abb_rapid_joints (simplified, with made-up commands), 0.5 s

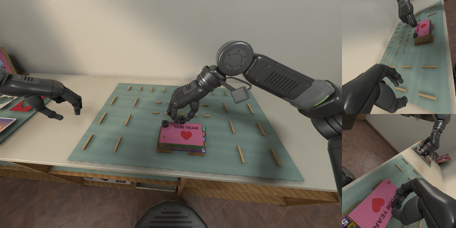R joints 103 37 -72 107 110 -73 -26, 438 -38 112, 1 0 -100, -10 100 0, 19, tips 16 29 124, 24 63 125, 6 64 125, -10 43 56, -22 42 51. L joints 127 83 -92 110 117 -76 -25, 434 334 146, 0 0 -100, -58 82 0, 32, tips 15 -23 125, 24 -70 125, 6 -70 125, -10 -41 66, -21 -39 60. Torso joints 148. Base. Head 0 36. Camera 190 1 420, 66 0 -75, 0 -100 0
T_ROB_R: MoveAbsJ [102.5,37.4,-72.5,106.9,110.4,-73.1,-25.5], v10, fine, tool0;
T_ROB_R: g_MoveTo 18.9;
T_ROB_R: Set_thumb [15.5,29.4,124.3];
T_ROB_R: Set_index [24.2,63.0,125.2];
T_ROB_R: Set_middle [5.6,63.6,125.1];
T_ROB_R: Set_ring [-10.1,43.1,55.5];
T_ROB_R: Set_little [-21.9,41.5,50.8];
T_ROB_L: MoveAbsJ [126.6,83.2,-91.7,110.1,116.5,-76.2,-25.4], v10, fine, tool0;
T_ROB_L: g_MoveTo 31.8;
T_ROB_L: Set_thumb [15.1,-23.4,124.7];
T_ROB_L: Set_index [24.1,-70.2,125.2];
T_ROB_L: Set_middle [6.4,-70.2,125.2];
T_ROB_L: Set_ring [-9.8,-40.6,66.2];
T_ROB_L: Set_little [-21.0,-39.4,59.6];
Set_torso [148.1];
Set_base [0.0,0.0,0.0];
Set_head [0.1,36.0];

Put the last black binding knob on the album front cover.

T_ROB_R: MoveAbsJ [100.7,25.3,-72.0,105.2,113.3,-76.1,-34.4], v200, fine, tool0;
T_ROB_R: g_MoveTo 4.2;
T_ROB_R: Set_thumb [15.5,43.4,120.3];
T_ROB_R: Set_index [22.6,55.5,123.2];
T_ROB_R: Set_middle [6.6,56.6,123.1];
T_ROB_R: Set_ring [-10.4,42.6,55.7];
T_ROB_R: Set_little [-21.1,40.6,51.5];
T_ROB_L: MoveAbsJ [126.6,83.2,-91.7,110.2,116.5,-76.2,-25.2], v10, fine, tool0;
T_ROB_L: Set_thumb [15.0,-23.5,124.7];
T_ROB_L: Set_index [24.1,-70.3,125.2];
T_ROB_L: Set_middle [6.4,-70.1,125.2];
T_ROB_L: Set_little [-20.7,-39.4,59.7];
